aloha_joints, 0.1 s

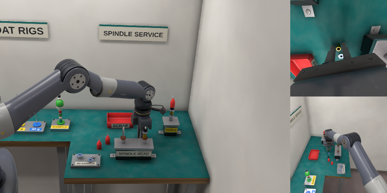R joints -14 73 36 0 72 16, 688 155 20, -1 0 -100, -5 -100 0, 24. Torso joints 490. Base. Camera 186 -1042 921, 34 81 -48, 93 -36 6
[-0.241, 1.272, 0.625, 0.001, 1.254, 0.288, 0.21, 0.490, 0.000, 0.000, 0.000]

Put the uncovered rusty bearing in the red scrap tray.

[-0.242, 1.249, 0.624, 0.001, 1.278, 0.289, 0.21, 0.490, 0.000, 0.000, 0.000]
